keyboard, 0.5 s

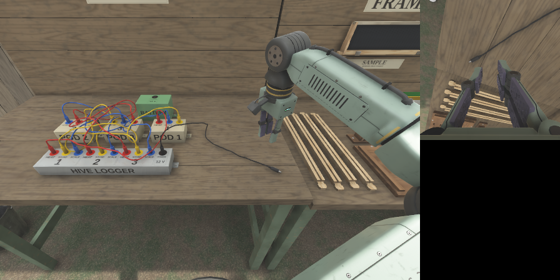R 184 353 450, 8 99 10, -44 -6 90, 26. Base. Head 0 40. Camera 503, 0 64 76, 100 0 0

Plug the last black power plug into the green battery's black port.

> d16 f18 s4 k2 e30 l1
